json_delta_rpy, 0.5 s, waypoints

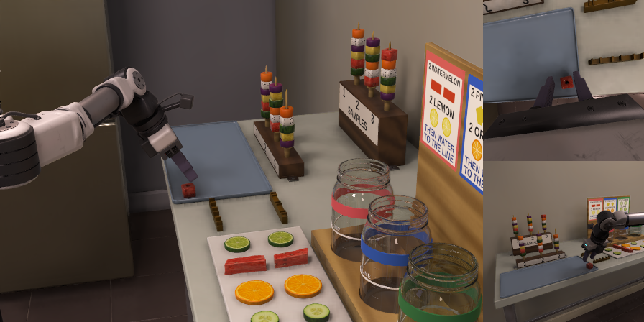R 642 71 59, 48 16 -86, 33 -94 1, 37. Base. Camera 839 -1265 643, -6 92 -39, 100 5 -4

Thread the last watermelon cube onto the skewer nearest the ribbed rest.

{"arm": {"position": {"x": -3.4, "y": -3.4, "z": -3.4}, "rotation": {"roll": 0.3, "pitch": 0.3, "yaw": 0.4}}, "base": {"forward": -0.1, "left": 0.0, "turn_left": 0.0}}
